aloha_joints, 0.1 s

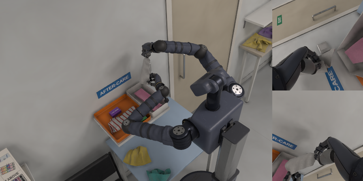R joints 114 11 -70 77 56 -101 64, 608 -15 728, 28 -4 -96, 95 -14 28, 0, tips 15 41 123, 21 56 126, 4 55 125, -13 50 122, -27 53 109. L joints 77 27 -76 121 13 -75 -6, 583 11 530, 90 29 -31, -31 95 0, 0, tips 16 -42 123, 21 -57 125, 4 -56 125, -12 -53 122, -27 -55 109. Torso joints 881. Base. Camera -460 776 1763, 60 -37 -71, -63 -77 -13
[1.348, 0.472, -1.324, 2.104, 0.227, -1.314, -0.111, 0.00, 0.016, -0.042, 0.123, 0.021, -0.057, 0.125, 0.004, -0.056, 0.125, -0.012, -0.053, 0.122, -0.027, -0.055, 0.109, 1.984, 0.186, -1.226, 1.351, 0.970, -1.771, 1.125, 0.00, 0.015, 0.041, 0.123, 0.021, 0.056, 0.126, 0.004, 0.055, 0.125, -0.013, 0.050, 0.122, -0.027, 0.053, 0.109, 0.881, 0.000, 0.000, 0.000]

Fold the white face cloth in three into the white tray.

[1.348, 0.471, -1.325, 2.103, 0.227, -1.315, -0.111, 0.00, 0.017, -0.048, 0.121, 0.021, -0.051, 0.123, 0.004, -0.056, 0.124, -0.012, -0.052, 0.122, -0.027, -0.053, 0.109, 1.985, 0.186, -1.226, 1.352, 0.970, -1.771, 1.125, 0.00, 0.016, 0.049, 0.120, 0.020, 0.050, 0.123, 0.004, 0.052, 0.124, -0.013, 0.050, 0.122, -0.027, 0.053, 0.109, 0.881, 0.000, 0.000, 0.000]
